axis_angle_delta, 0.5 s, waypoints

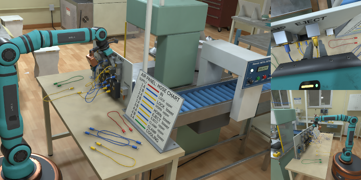R 705 -115 285, 37 -18 -91, -30 -95 7, 20. Camera -533 -1411 984, 68 59 -44, 68 -73 5

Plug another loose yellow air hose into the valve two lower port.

position: -4.2 3.0 0.2; rotation: 0.98 -0.17 -0.01 0.5
